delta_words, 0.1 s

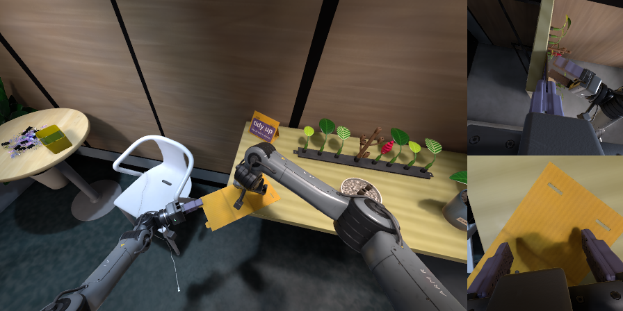R 69 681 419, 12 93 36, 96 -1 -30, 94. L -137 720 373, 90 0 43, 0 -100 0, 0. Base. Camera 721, 0 75 66, 100 0 0

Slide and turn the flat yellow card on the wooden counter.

R right 0 L right 0 tipaway 0 open 28 B500500500
